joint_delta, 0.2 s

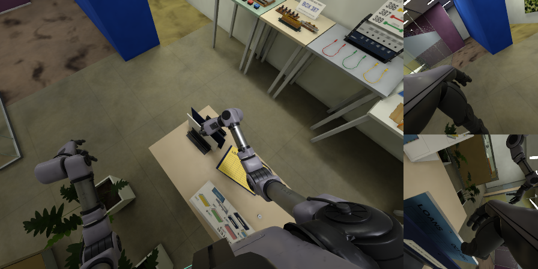R joints 13 5 87 51 -85 -120, 519 -170 1037, 52 19 -83, -35 94 0, 36, tips 15 22 124, 23 73 125, 5 72 125, -11 40 66, -27 37 59. L joints 14 23 96 10 -68 27, 575 432 1165, 14 -6 -99, -92 -39 -11, 96, tips 15 12 123, 26 -105 124, 5 -106 125, -16 -106 122, -40 -102 103. Torso joints 732. Base. Camera 212 -21 1820, 34 -14 -93, -37 -93 0

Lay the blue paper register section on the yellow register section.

R560473426438450540493t500504500i500496500m500495500r500500500l500500500 L501500500501500500500t500500500i500500500m500500500 B500500500
